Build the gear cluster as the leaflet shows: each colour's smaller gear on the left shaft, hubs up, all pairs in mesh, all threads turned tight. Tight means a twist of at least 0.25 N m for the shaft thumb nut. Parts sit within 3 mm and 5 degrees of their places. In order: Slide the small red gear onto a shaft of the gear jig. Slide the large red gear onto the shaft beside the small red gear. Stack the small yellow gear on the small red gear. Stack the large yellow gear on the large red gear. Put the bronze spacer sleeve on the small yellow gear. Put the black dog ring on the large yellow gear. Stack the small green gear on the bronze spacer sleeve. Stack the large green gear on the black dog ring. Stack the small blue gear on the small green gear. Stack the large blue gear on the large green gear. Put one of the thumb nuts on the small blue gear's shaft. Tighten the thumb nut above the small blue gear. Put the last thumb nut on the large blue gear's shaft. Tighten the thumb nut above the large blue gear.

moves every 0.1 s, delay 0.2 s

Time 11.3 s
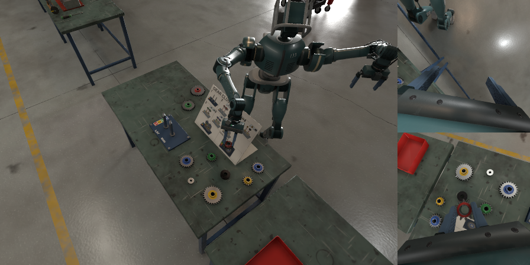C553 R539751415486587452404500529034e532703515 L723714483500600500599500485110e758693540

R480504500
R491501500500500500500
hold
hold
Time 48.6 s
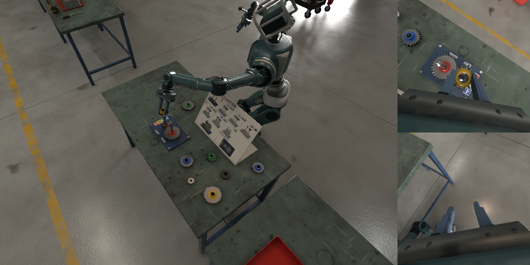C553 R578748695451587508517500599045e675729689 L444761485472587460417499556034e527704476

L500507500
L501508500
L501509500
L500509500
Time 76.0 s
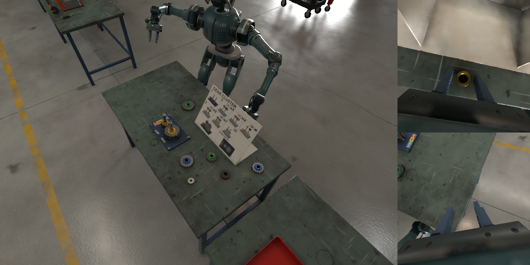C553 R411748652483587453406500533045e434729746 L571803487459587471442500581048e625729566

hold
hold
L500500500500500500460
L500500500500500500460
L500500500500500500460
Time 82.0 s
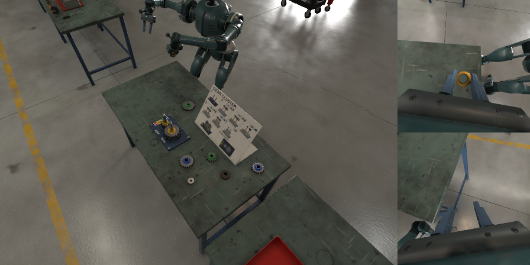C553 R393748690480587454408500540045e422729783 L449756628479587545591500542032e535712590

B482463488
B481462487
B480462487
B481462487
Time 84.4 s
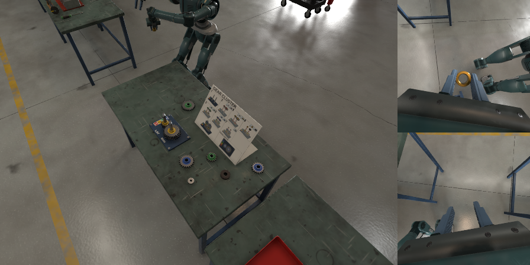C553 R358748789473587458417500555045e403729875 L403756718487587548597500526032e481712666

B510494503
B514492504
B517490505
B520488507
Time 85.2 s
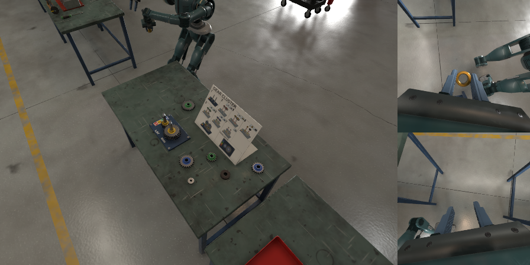C553 R346748782473586457415500553045e388729869 L392756713485587548596500528032e472712662

B537480512
B541478512
B544476513
B546475514
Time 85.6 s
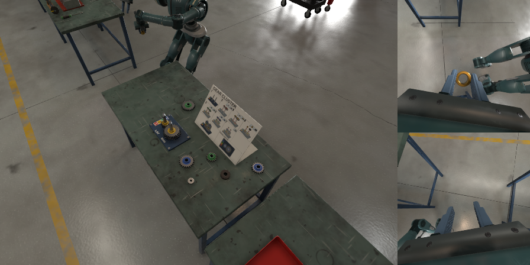C553 R329748772475586457414500550045e369729861 L378756704484587547595500532032e459712656

B548474515
B550473516
B553471516
B555470517
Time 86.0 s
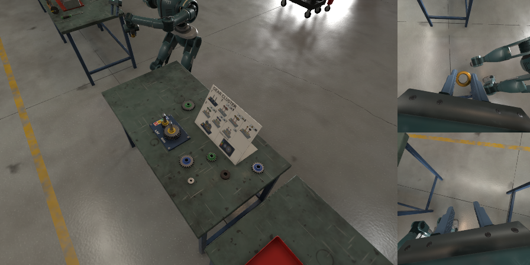C553 R308748758477587456411500546045e343729849 L359756693482587547593500536032e442712648

B558469518
B559468518
B560468518
B561467519
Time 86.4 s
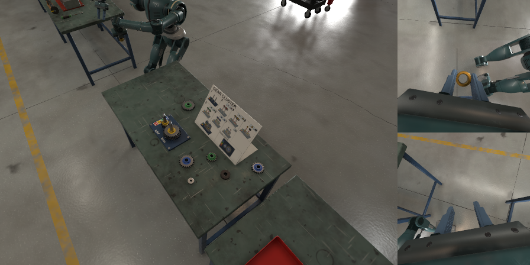C553 R282748740479586454409500542045e313729832 L337756677480587546591500541032e422712637

B563467519
B564466519
B564466520
B564465520
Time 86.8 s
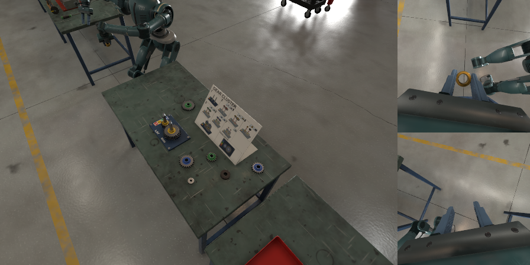C553 R255748718482587453407500536045e280729812 L314756659477587544589500546032e401712624

B565465520
B565465520
B564466520
B564465520
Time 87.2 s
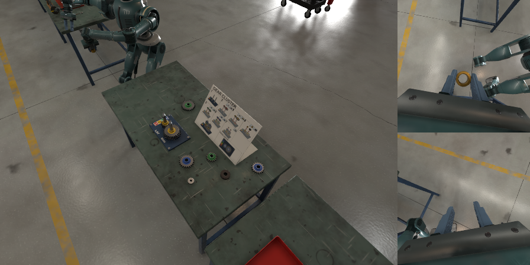C553 R228748694485587452405500530045e247729789 L290756638474587543586500551032e379712608

B563466519
B563466519
B562467519
B560468518
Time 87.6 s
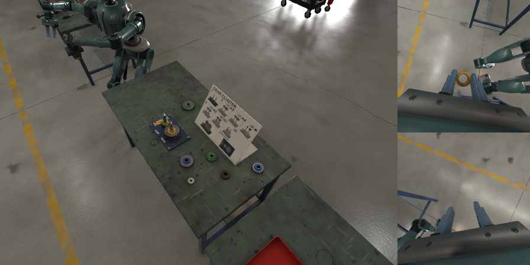C553 R202748668488587451403500524045e216729764 L268756616472587541583500556032e359712592

B558469518
B557469518
B556470517
L500500500 B554471516
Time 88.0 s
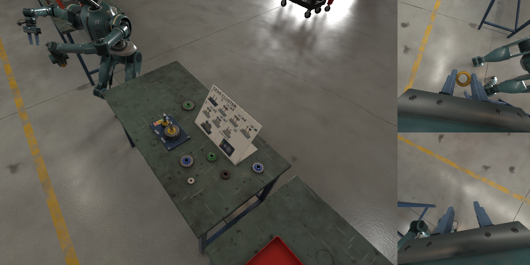C553 R180748642491587451402500519045e188729738 L249756594469587539579500561032e341712575

B551472515
B548473515
B546475514
B544477514
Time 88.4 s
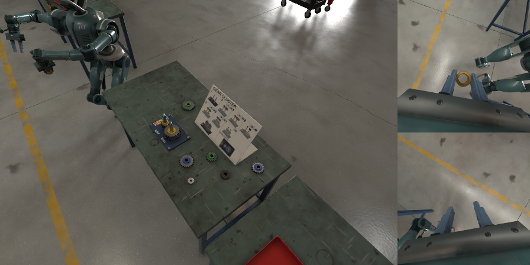C553 R161748617493587450401500514045e164729715 L232756573467587538576500565032e325712559

B541478513
B537479512
B534481510
B532483509
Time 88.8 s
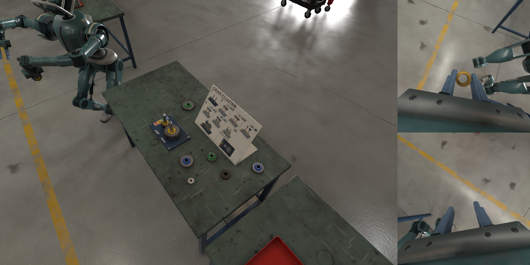C553 R147748597495587450400500510045e146729694 L220756555466587536573500568032e313712546

B528485509
B524487508
B521488507
B518490505
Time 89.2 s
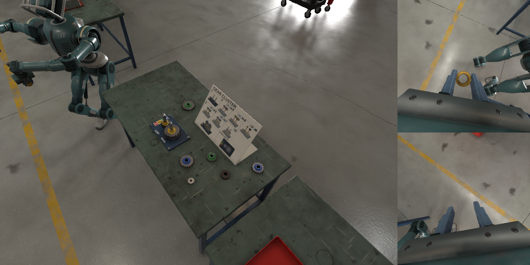C553 R137748582497587450400500507045e133729679 L211756542465587535571500570032e305712536

B514492504
B510494503
B506497502
B503499501
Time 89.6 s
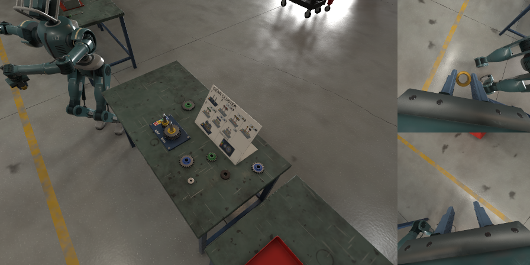C553 R132748573498587450400500505045e126729670 L206756535464587535570500572032e300712530

B502499502
B504498505
B507496510
B511494515
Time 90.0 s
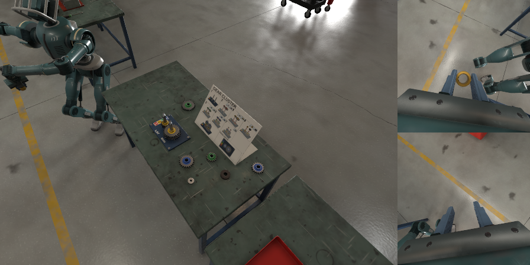C553 R131748571498587450400500504045e124729668 L206756533464587535569500572032e300712528

B514492520
B517490524
B520489528
B523488533
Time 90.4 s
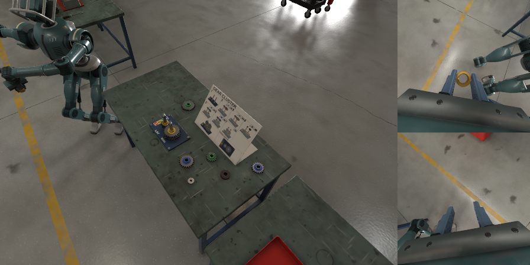C553 R130748560501586450400500499045e117729654 L207756526462587532565500576032e301712526

B526486537
B529485541
B532484545
B534482548
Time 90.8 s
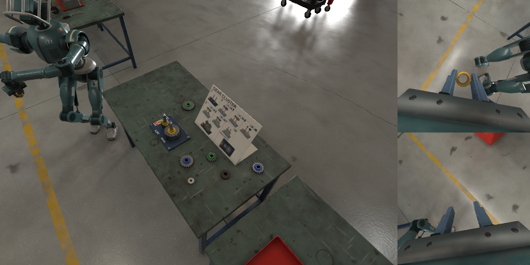C553 R130748541505587450401500490045e110729636 L210756515459587529558500581032e303712524

B537481552
B540480556
B542479559
B545477563
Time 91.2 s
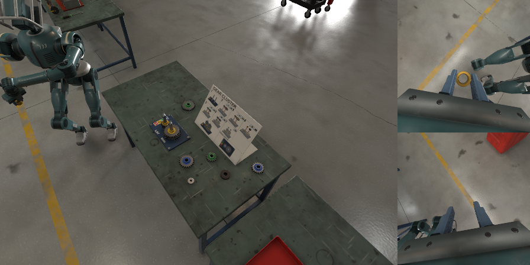C553 R134748511513586451403500475045e100729602 L217756497455587522545500589032e308712519

B547476565
B549476569
B551475571
B553474574
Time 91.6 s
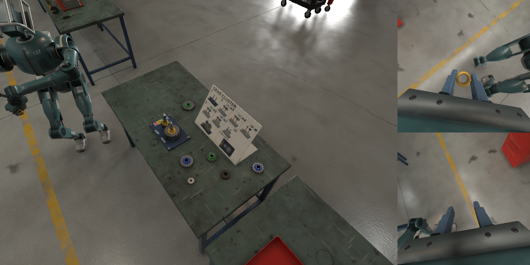C553 R148748468523587455411500455045e095729543 L231756472452587512525500597032e317712514

B555474576
B557473578
B557472579
B558472581
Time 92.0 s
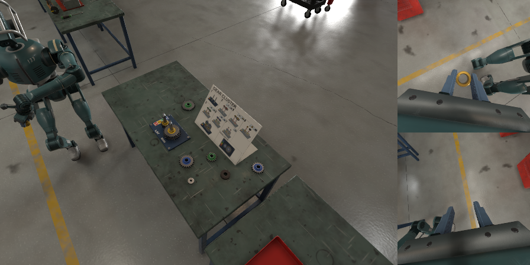C553 R169748432532587461422500437045e100729501 L250756453450587502505500600032e324712511

B559472582
B560472584
B561471584
B561471584
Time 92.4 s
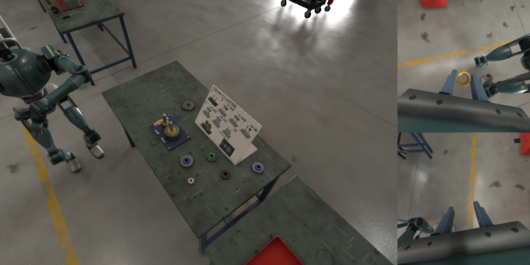C553 R204748394540587470440500420045e120729444 L277756435451587490480500598032e334712510

B560471584
B561471585
B561471584
B560471583
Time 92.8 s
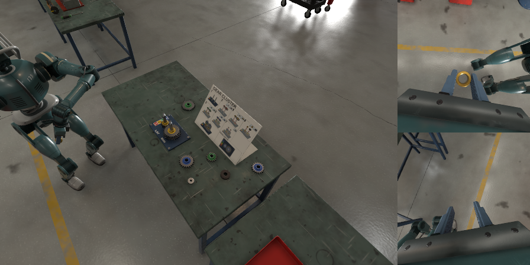C553 R250748365547587482463500407045e156729392 L310756424456587477455500589032e345712511

B560471583
B560472582
B559473581
B557473580
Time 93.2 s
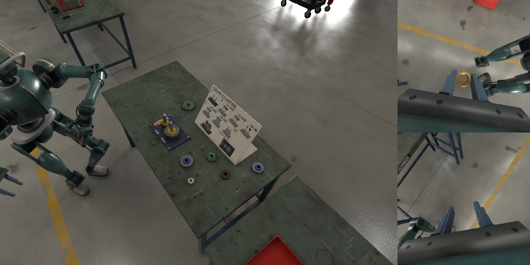C553 R308748349550587496492500400045e217729343 L348756422464587465431500572032e358712516

B556473578
B554473575
B552474573
B551475571
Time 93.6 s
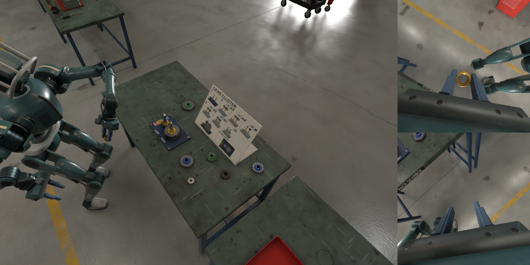C553 R353748348550587507513500401045e258729325 L376756428472587458417500556032e364712522

B549476568
B548477567
B545478563
B542479559
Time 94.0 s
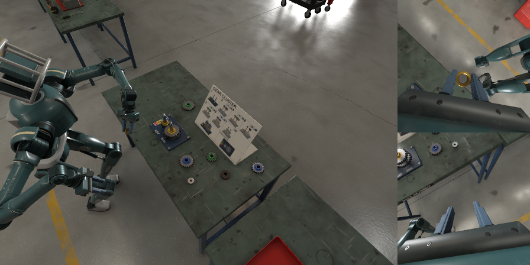C553 R397748357547587518535500406045e311729313 L402756440482587453407500536032e370712529

B539479556
B537480553
B535482549
B533484545
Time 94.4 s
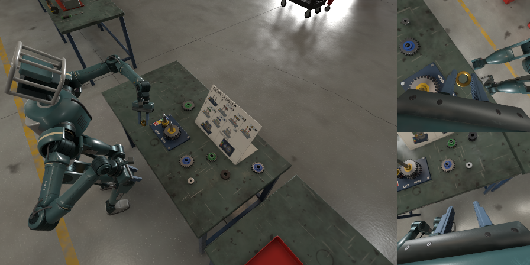C553 R433748372543587526552500415045e356729313 L422756455491587451402500517032e374712536

B529485541
B526486537
B523487533
B521489529
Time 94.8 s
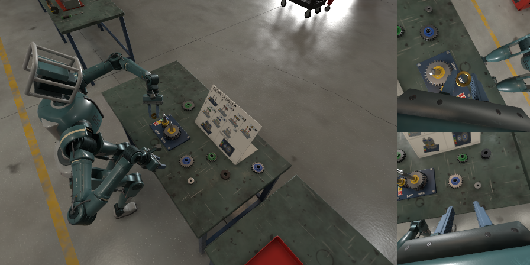C553 R458748388538587532564500423045e390729319 L435756469499587450400500503032e376712542

B517491525
B514492520
B511494515
B507496511
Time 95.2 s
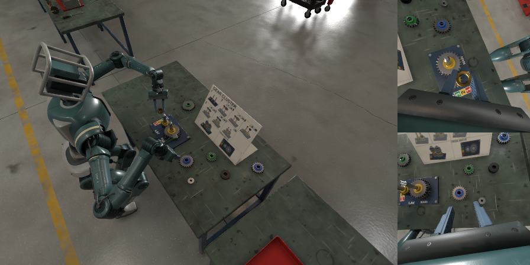C553 R472748400535587535571500429045e411729325 L443756479503587450400500494032e377712546

B504498507
hold
hold
hold
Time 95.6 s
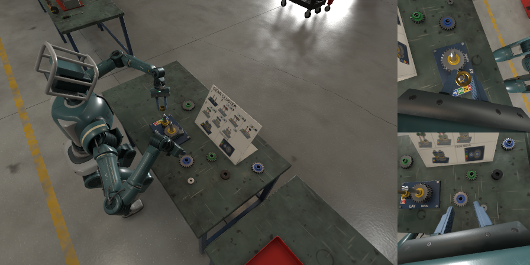C553 R478748405534587537573500432045e419729328 L445756483505587450400500490032e377712547

L500505500
L501513500
L501517500500500499500
L501517500
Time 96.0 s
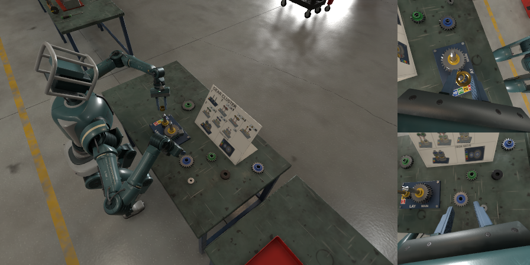C553 R477748405534587537573500432045e419729328 L445757483505587450400500490032e377712547

L501516500
L500514500
L500512500
L500510500
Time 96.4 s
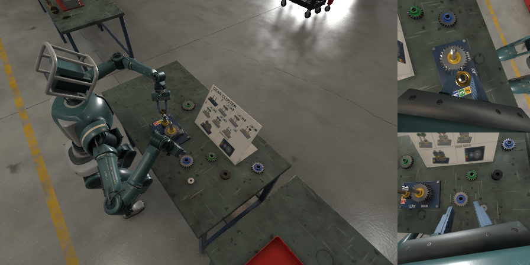C553 R478748405534587537573500432045e419729328 L446765483506587450400501490032e377716547

L500510500
L500510500
L500512500
L500517500
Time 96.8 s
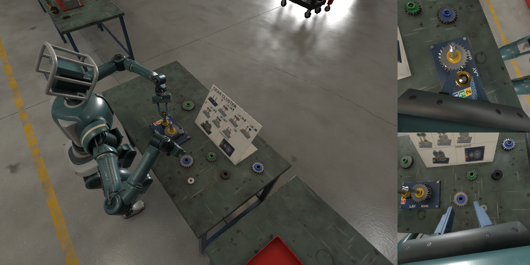C553 R478748405534587537573500432045e419729328 L446770482506587450400501490032e377719548

L500519500
L500519500
L500519500
L500518500
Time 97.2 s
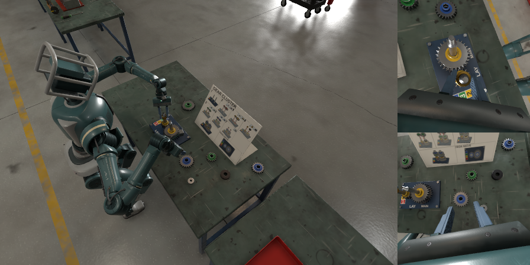C553 R478748405534587537573500432045e419729328 L445776482506587450400501490032e377723547

L500515500
L500510500
L500504500
hold
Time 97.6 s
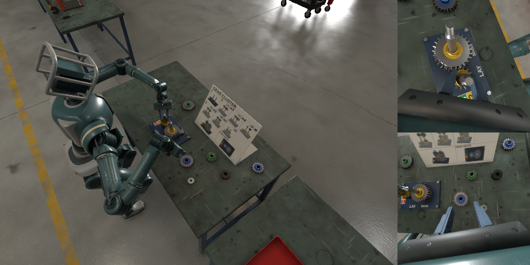C553 R478748405534587537573500432045e419729328 L446785483506587450400501490032e377727547

hold
L500501500500500501511
hold
hold
